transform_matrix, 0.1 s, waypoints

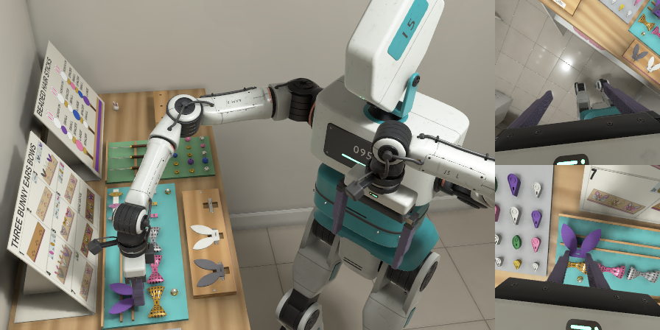R 585 -308 50, 0 0 -100, -66 -76 0, 39. L 347 136 358, 0 0 -100, 0 -100 0, 128. Base. Camera 1140 437 1235, -60 -47 -65, -64 77 4
right matrix: 0.756 -0.655 0.002 0.585 -0.655 -0.756 -0.003 -0.308 0.003 0.001 -1.000 0.050; gripper: 0.039
left matrix: 1.000 -0.001 -0.001 0.347 -0.001 -1.000 -0.001 0.136 -0.001 0.001 -1.000 0.358; gripper: 0.128
base: 0.000 0.000 0.000

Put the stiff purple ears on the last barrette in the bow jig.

right matrix: 0.749 -0.663 -0.001 0.481 -0.663 -0.749 -0.001 -0.335 0.000 0.001 -1.000 0.066; gripper: 0.029
left matrix: 1.000 -0.001 0.000 0.347 -0.001 -1.000 0.000 0.136 0.000 0.000 -1.000 0.358
